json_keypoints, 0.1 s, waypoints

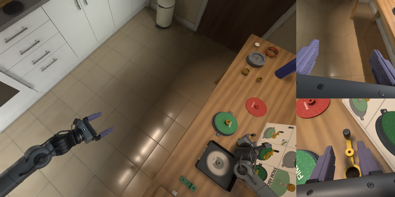R 223 -605 76, 34 -71 -62, -91 -42 -1, 42. L 395 192 219, 47 -73 -50, -83 -56 4, 94. Camera 216 -7 930, 37 -5 -93, -12 -99 0
{"right": {"points": [183.1, -519.7, 150.1, 251.6, -592.3, 76.5, 195.3, -618.3, 76.0]}, "left": {"points": [338.9, 279.4, 279.4, 348.0, 160.2, 221.5, 442.3, 224.1, 217.0]}}

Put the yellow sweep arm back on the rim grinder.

{"right": {"points": [176.6, -522.1, 145.8, 246.5, -596.5, 75.7, 190.5, -623.1, 75.4]}, "left": {"points": [339.7, 278.8, 279.8, 348.4, 159.5, 221.9, 442.9, 223.1, 217.4]}}
